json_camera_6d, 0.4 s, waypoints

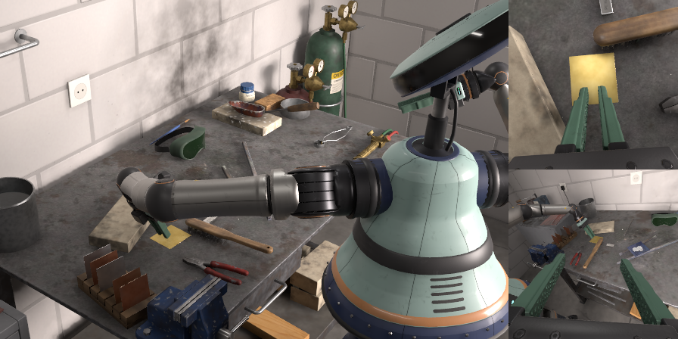R 367 -153 1698, -94 31 18, 12 -19 97, 80. L -241 165 1843, 24 61 76, 79 33 -52, 13. Camera 1107, 3 -86 -50
{"right": {"position": [0.367, -0.153, 1.698], "rotation": [-0.331, -0.932, -0.144, 0.121, -0.194, 0.974], "gripper": 0.080}, "left": {"position": [-0.241, 0.165, 1.843], "rotation": [0.567, -0.722, 0.398, 0.789, 0.335, -0.516], "gripper": 0.013}}

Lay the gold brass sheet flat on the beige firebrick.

{"right": {"position": [0.367, -0.153, 1.698], "rotation": [-0.331, -0.932, -0.145, 0.121, -0.194, 0.974], "gripper": 0.080}, "left": {"position": [-0.240, 0.173, 1.849], "rotation": [0.560, -0.724, 0.402, 0.795, 0.332, -0.508], "gripper": 0.013}}
